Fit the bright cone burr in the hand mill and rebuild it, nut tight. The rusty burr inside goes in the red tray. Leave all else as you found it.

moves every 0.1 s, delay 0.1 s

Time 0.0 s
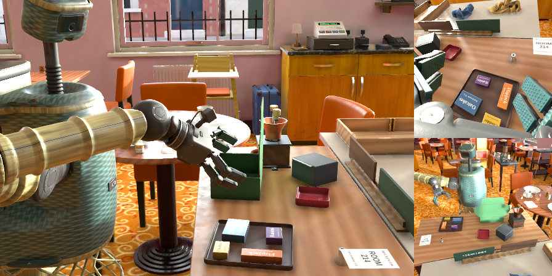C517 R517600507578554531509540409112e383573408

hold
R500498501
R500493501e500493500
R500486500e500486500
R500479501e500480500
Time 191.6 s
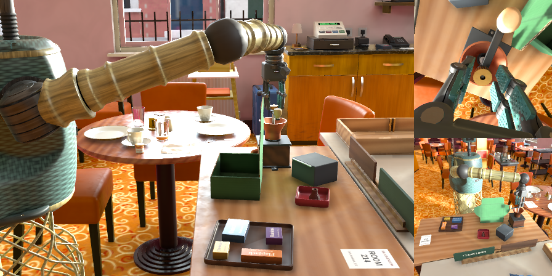C517 R561603669500600500403500478037e514536558

R499499501500449500500
R499500501499449500500e503511499
R500500500499449499500
R500500500500449500500e503509499
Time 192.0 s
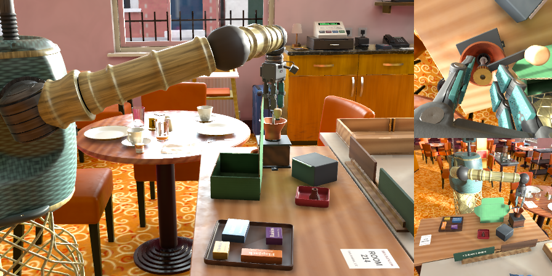C517 R561603669500600500445500416037e515540557

R499499500500449500500
R499500500499449499500e502508499
R500500500499449499500
R500500500499450500500e502508500
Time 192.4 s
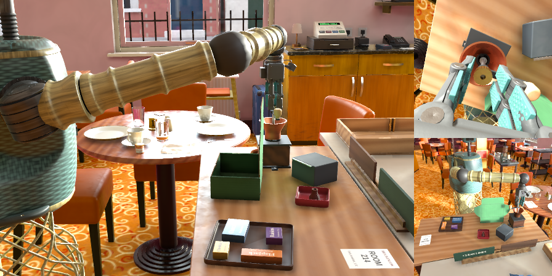C517 R561603669500600500518500402037e516543557

R500499500500458500500
R499500500500468500500
R499500500500482500500
hold
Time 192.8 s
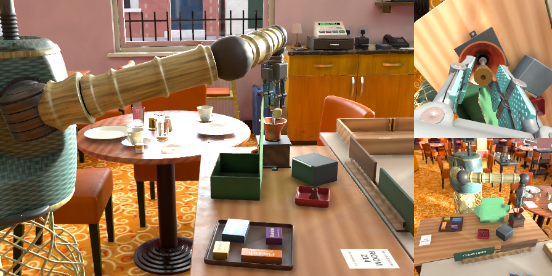C517 R561603669500600500572500431037e517546556

hold
R500500500500500500482
Re501503501
hold
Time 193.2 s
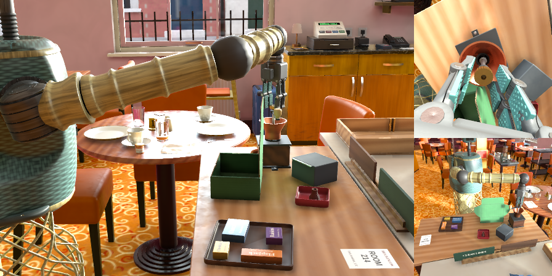C517 R561603669500600500576500435037e517546556

hold
hold
hold
R500500501500512500490
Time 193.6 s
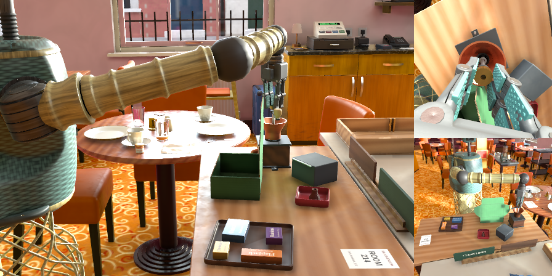C517 R561603668500600500576500435026e517546556

R500500501500526500500e499497501
R500500501500539500500
R500500501500547500500e498495500
R500500500501551500500
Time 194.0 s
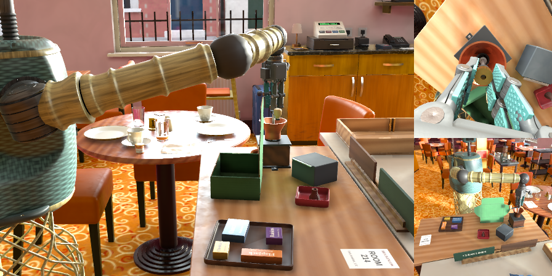C517 R561603669500600500542500409026e517545557

R500500500501551500500e499495500
R500500500501552500500
R500500500501551500500e498493500
R500500500502551500500
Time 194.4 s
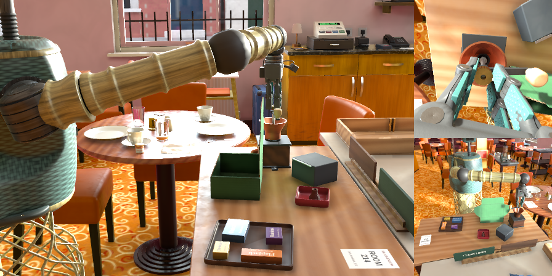C517 R561603669500600499467499406026e516542558

R500500500502551500500e498492498
R500500499502552500500
R500500499502551500500e498492497
R499500499502551499500
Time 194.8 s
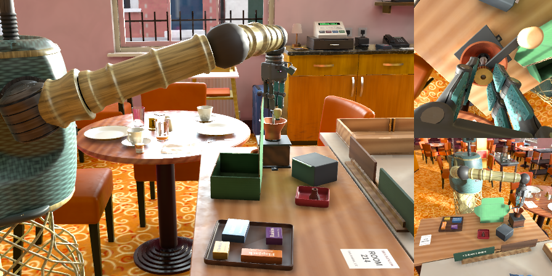C517 R561603669499600499411499455026e515538559

R499500499501551499500e497491499
R499500499501552499500
R499500499501553499500e497490500
R499500499501553500500
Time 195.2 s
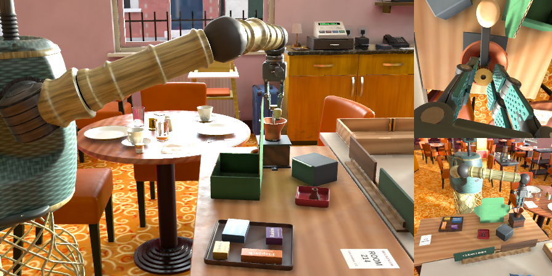C517 R561603669500600500404500529026e513534559

R499501499501553500500e496488502
R499501499501554500500
R499501499501554500500e495488503
R498501500501554500500
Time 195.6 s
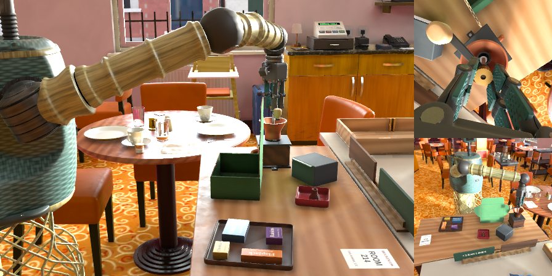C517 R561603669500600500455500589026e511529560

R498501500501554500500e495489503
R498501500501554500500
R499501500502553500500e494487503
R499501500502554500500
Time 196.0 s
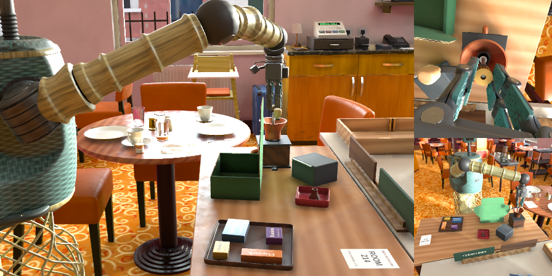C517 R561603669500600499533501594026e509524563

R499501500502554500500e493487503
R499501500502553500500
R499501501502553499500e491485504
R499501501502549499500
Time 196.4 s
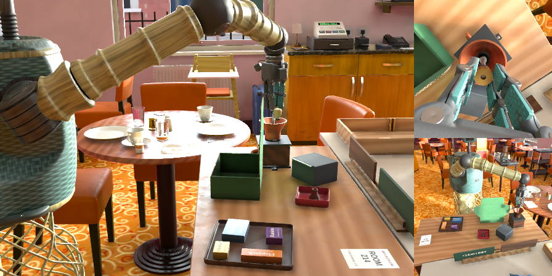C517 R561603669499600499591501542026e505518566

R499501501502540499500e492487503
R500501501501527499500
R500501501501513499500
hold
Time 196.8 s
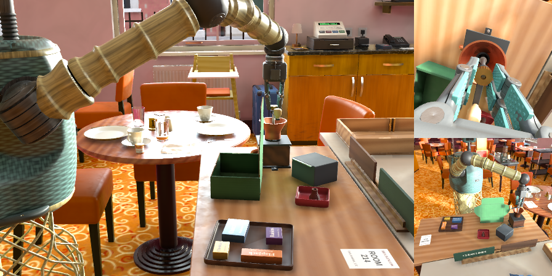C517 R561603669499600499600501492026e502513569

hold
R500500500500500500500
hold
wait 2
R500500501500500500512
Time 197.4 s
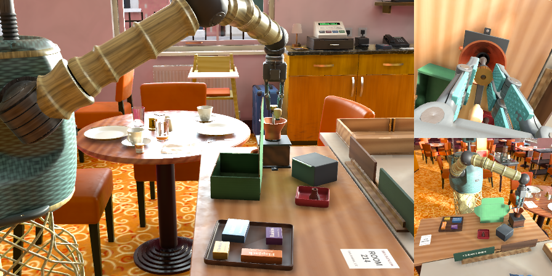C517 R561603669499600499599501490026e502513569

R500500501500499499500
hold
R499500500501499499500
hold
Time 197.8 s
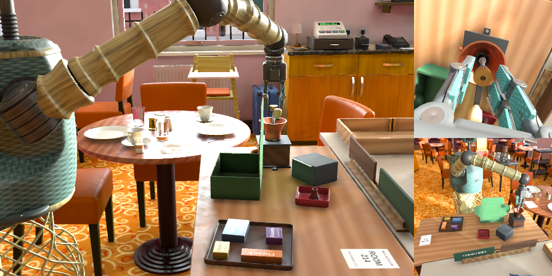C517 R561603669500600499600500491038e502512569

R500500499500491500500
R500500500500479500500
R500500500500465500500e508511493
R500499500499454499500e510515491
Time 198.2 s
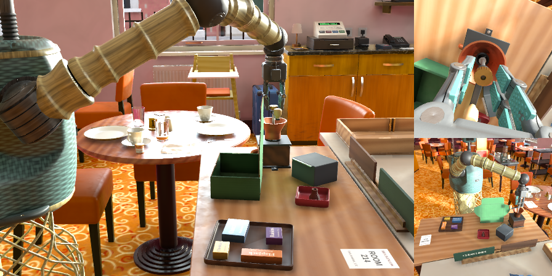C517 R561604669500600500600500506038e502513568

R500500500499449499500
R499500501499447500500e509515492
R499500501499446500500
R499501500499447500500e509516493
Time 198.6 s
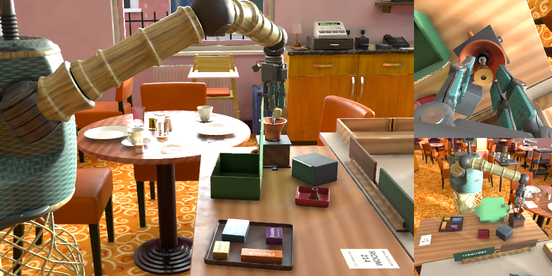C517 R561603669500600500570500572038e506519564

R500500500500446500500
R500500500500446500500e507514493
R500499501499446499500e507515495
R499500501499447499500
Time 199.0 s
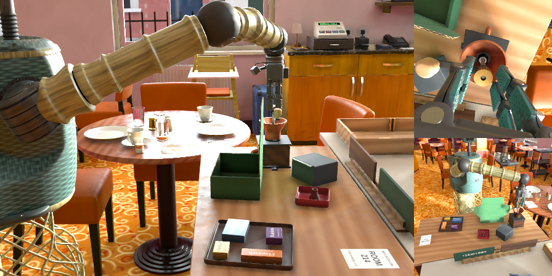C517 R561603669500600500497500600038e510525561

R500500500499446500500e505512496
R499500500499446500500
R499500500499446500500e505512496
R499499501500446500500
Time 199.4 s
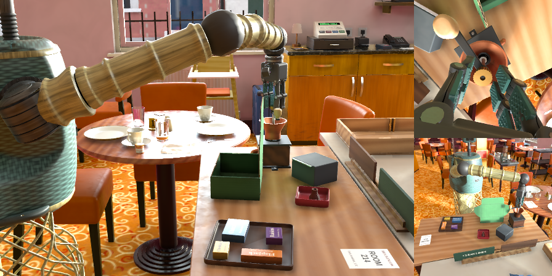C517 R561603669500600500426500568038e512531560

R500500500500447500500e505513496
R500501500499448499500
R500500500499449499500e503510497
R499499500499449500500
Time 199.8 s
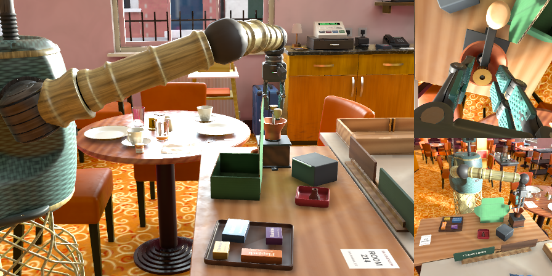C517 R561603669500600500400500494038e514535558

R500500500500449500500e504511498
R500500501500449500500
R499500500499449499500e503510498
R499500501499448499500
